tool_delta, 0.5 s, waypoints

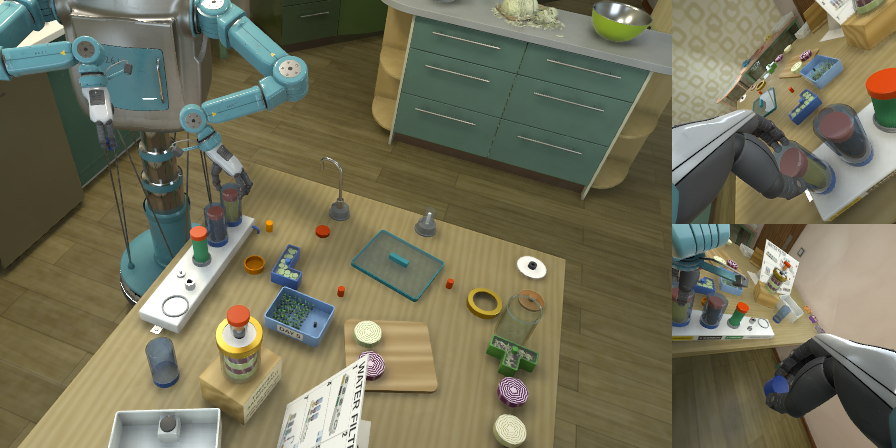R -511 866 1160, 0 100 0, 27 0 -96, 22, tips 15 25 124, 21 63 125, 4 62 125. L -204 991 1138, 0 100 0, -94 0 35, 52, tips 15 -14 124, 21 -80 125, 4 -81 125. Base. Camera 1146, 6 69 72, 100 -9 0

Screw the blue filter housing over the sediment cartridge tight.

R501501500499500500485t501515496i500490497m501496499 L500500500500500619485t502473494i499518497m501511498 B500500500
